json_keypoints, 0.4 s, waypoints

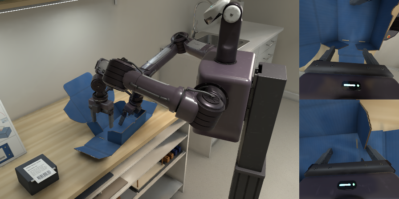R 533 -167 18, 41 -6 -91, -13 -99 0, 110. L 564 30 103, 0 0 -100, -99 15 0, 90. Base. Camera -34 983 850, 31 -81 -49, -93 -36 1
{"right": {"points": [483.1, -159.8, 127.0, 541.1, -102.1, 17.8, 524.0, -231.0, 17.9]}, "left": {"points": [563.6, 30.3, 222.8, 509.3, 38.0, 102.8, 617.7, 22.1, 102.8]}, "base": [0.0, 0.0, 0.000]}

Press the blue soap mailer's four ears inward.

{"right": {"points": [478.8, -161.2, 112.9, 539.7, -104.8, 4.6, 519.9, -233.3, 4.5]}, "left": {"points": [553.7, 34.1, 196.9, 506.8, 40.9, 77.4, 598.3, 27.4, 76.5]}, "base": [0.1, 0.0, 0.000]}
